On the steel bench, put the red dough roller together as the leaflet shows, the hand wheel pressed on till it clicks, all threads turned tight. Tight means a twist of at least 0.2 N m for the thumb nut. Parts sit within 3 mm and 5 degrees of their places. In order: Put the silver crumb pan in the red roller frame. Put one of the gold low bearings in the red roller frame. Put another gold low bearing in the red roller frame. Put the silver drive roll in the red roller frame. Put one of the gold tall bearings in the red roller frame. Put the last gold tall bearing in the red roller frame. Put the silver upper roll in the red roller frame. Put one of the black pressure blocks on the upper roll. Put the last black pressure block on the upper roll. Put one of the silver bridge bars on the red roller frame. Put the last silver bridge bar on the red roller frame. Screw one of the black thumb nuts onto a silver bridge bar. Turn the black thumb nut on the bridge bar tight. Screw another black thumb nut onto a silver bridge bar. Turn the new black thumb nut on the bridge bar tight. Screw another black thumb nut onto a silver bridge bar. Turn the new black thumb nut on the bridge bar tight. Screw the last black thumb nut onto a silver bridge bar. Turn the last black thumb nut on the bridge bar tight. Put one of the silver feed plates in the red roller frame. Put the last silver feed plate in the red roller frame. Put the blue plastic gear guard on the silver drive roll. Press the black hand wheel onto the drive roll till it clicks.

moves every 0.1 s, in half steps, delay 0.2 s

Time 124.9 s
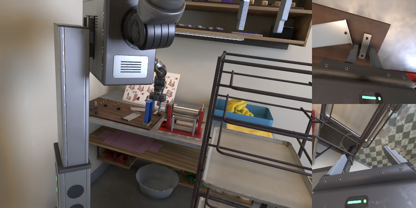C518 R570495409500600500545500411110e525428363 L518645637500600500595500468034e479530617

L498506500
L500500500
L500500500500500498466
hold
hold
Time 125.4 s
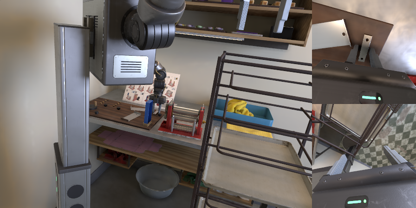C518 R570495409500600500545500411110e525428363 L518646637500600500595500468034e480532616

hold
hold
hold
hold
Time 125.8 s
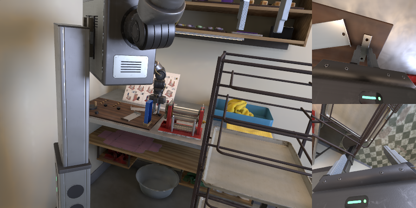C518 R570495409500600500545500411110e525428363 L518646637501600500595500468019e479532616

hold
L502474498
L506448495500498500500
L519418484
L529406467
L544404454498498502500e513432509
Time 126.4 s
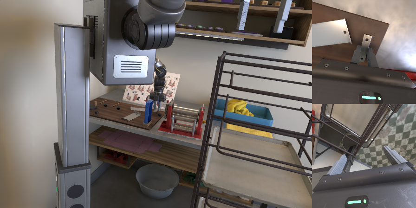C518 R570495410500600500545500411110e525428363 L520638636501600501595500468019e477525619

L553412445
L564418437
L566424433500498500500
L569430429
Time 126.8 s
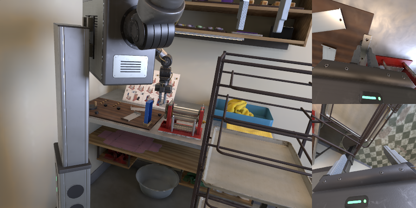C518 R570495409500600500545500411110e525428363 L529620626500600500595500469019e480513620

L567436429500498500500
L571440427500498500500
L573444427
L575446424498498500500
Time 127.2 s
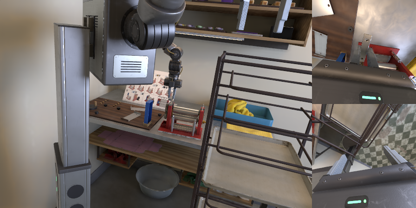C518 R570495409500600500545500411110e525428363 L543607612500600500596500471019e490507616

L575450424498498502500e571472449
L577454422500498500500e573472445
L577458422500498500500
L579462420500498500500
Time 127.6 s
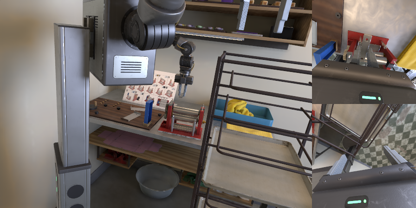C518 R570495409500600500545500411110e525428363 L558597597500600500596500472019e504502606

L579468420500498500500
L577476422500498500500
L571486429
L560506438500498500500
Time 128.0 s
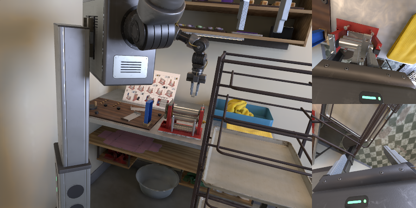C518 R570495409500600500545500411110e525428363 L574591582500600500596500474019e518500592

L547522451
L528536473
L511540489
L500534500
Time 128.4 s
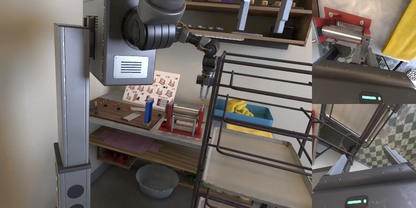C518 R570495409500600500545500411110e525428363 L584595571499600500597501475019e527504577

L498524502
hold
hold
hold
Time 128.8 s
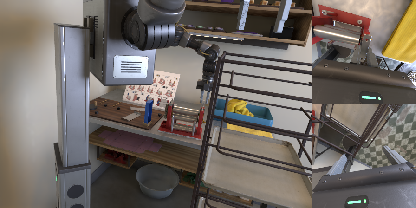C518 R570495410500600500545500411110e525428363 L584599572500600500597500475019e527508576

hold
hold
hold
hold
hold
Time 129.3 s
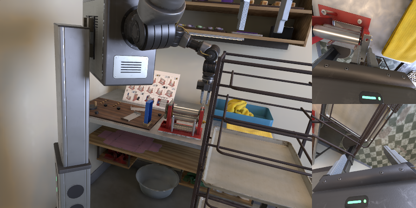C518 R570495409500600500545500411110e525428363 L584599572500600500597500475019e527508576

L498508498
L498514496
L498518498
L500516500502500498500
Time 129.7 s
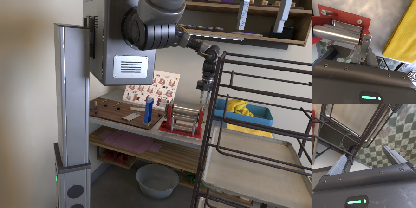C518 R570495409500600500545500411110e525428363 L584601571500600500597500475019e527509576

L498520500
L498524500
L498524500
L500520500
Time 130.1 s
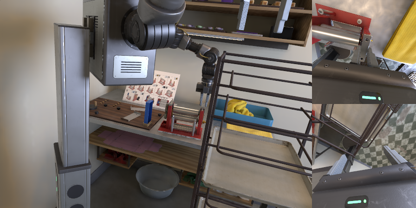C518 R570495409500600500545500411110e525428363 L584604571500600500597500475019e527511576

hold
hold
hold
L498500500500500500510
